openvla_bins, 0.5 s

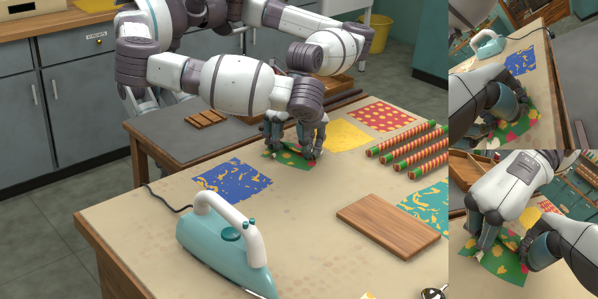R 233 9 1529, 0 85 53, 50 -46 74, 0, tips 22 52 151, 30 68 154, 6 65 152. L 146 -20 1577, -1 87 50, 49 -43 76, 0, tips 21 -51 151, 31 -68 154, 6 -65 152. Base. Camera 808, 0 -86 -51

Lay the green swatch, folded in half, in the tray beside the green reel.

128 119 123 128 128 128 0 128 128 128 128 128 128 128 128 128 128 119 123 128 129 129 0 128 128 128 128 130 128 128 130 128 128 128 128
